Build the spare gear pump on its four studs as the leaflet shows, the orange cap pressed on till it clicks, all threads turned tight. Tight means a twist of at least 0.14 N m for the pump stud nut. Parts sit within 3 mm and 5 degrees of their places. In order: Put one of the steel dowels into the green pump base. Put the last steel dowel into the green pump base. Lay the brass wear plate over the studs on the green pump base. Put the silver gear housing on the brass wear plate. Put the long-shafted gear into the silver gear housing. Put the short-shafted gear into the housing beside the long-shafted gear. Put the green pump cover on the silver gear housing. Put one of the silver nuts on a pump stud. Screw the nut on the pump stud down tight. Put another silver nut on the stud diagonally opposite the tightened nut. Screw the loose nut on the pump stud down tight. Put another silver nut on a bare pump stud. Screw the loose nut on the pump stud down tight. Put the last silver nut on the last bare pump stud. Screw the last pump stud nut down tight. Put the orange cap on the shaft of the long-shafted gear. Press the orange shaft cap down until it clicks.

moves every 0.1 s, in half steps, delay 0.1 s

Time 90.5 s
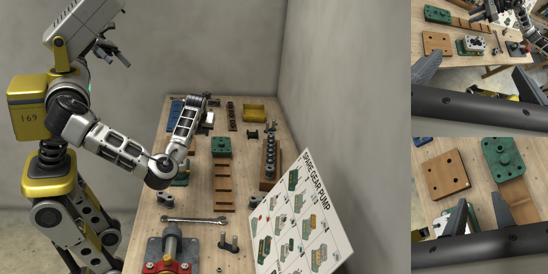C528 R502670583508579561599502484053e471650487 L420619626569547445459463417110e350657661

R575546581510486497538
R558550567508490497500
R540548550506492497500
R523540532504496496500
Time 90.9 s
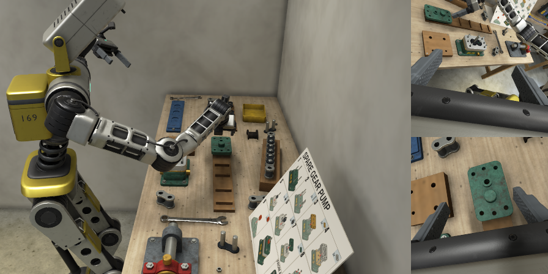C528 R518679600502574567600502495100e472648507 L420619627569547445459463417110e350657661

R510530519502498496500
R503518508
hold
R500502500500500500500
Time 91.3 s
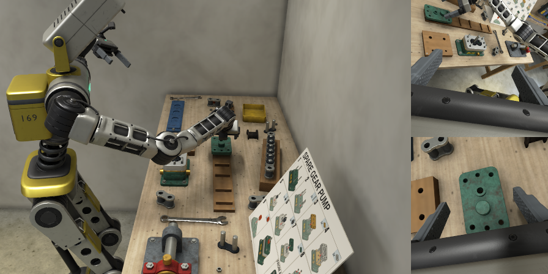C528 R521686605501573569600500498100e471648514 L420619626569547445459463417110e350657661

hold
hold
R499518508
R499536516
R499542516
